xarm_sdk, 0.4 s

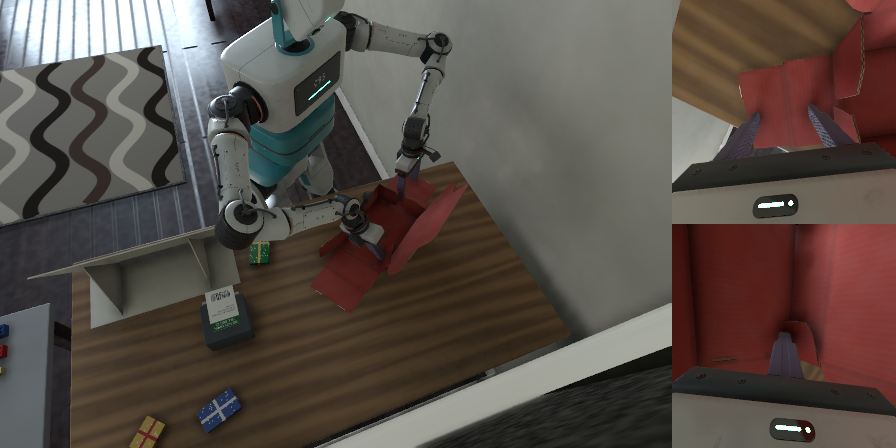R 496 -153 31, 44 20 -88, 90 -8 43, 0. L 429 144 16, 13 0 -99, 2 -100 0, 90. Base. Camera 652 -672 1042, -28 44 -85, 81 58 3
right.set_servo_cartesian([496.2, -152.6, 31.5, 153.6, -12.2, 91.2])
right.set_gripper_position(0)
left.set_servo_cartesian([428.8, 144.4, 16.2, 180.0, -7.7, 1.1])
left.set_gripper_position(595)
base.move(0.0, 0.0, 0.0)

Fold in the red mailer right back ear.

right.set_servo_cartesian([507.5, -148.9, 27.4, 153.2, -10.4, 91.3])
right.set_gripper_position(3)
left.set_servo_cartesian([428.7, 144.6, 10.2, 179.7, -7.7, 1.1])
base.move(0.0, -0.1, 0.0)
